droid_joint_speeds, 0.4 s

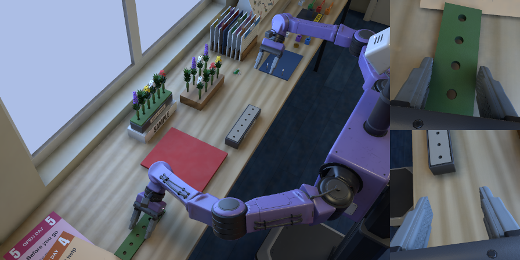R joints 94 63 82 73 108 101 -120, 550 -316 147, -5 71 -70, 100 7 0, 61. L joints 96 53 58 75 28 105 91, 555 532 20, -5 69 -72, 100 7 0, 55. Torso joints 689. Base. Camera 75 909 1225, 37 -54 -76, -82 -57 1

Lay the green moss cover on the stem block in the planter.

[0.00, 0.00, 0.00, 0.01, 0.00, 0.00, 0.00, 0.36, 0.22, 0.28, -0.06, 0.43, -0.16, -0.20, -0.22, 0.47, 0.000, 0.000, 0.000, 0.000]
